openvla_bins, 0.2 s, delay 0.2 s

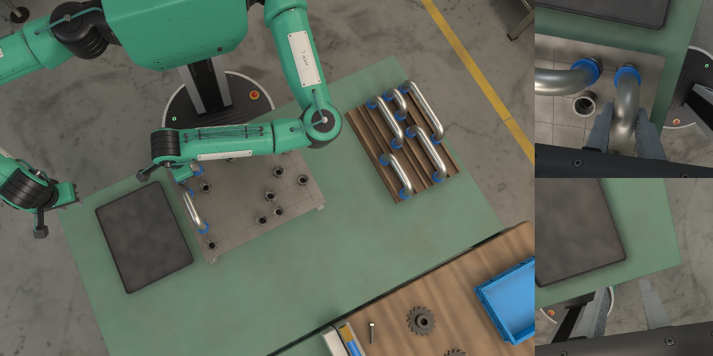R -535 71 1062, 0 23 97, -95 29 -7, 35. L -236 -24 1119, 0 23 97, -44 -87 21, 25. Base. Camera 2081, -1 -24 -97

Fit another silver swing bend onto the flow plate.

128 128 128 128 128 128 82 128 128 125 128 128 128 55 128 128 128
